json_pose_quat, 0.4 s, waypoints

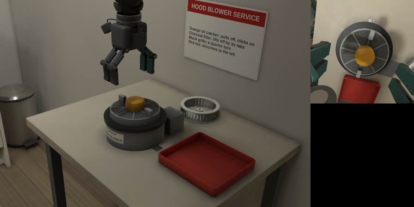R 709 -161 186, 1 0 -100, 97 -26 1, 112. Camera 2 -684 532, 76 47 -44, 54 -84 2
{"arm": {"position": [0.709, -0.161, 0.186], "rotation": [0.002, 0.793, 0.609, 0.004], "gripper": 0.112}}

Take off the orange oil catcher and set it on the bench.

{"arm": {"position": [0.715, -0.174, 0.122], "rotation": [0.001, 0.793, 0.610, 0.005], "gripper": 0.072}}
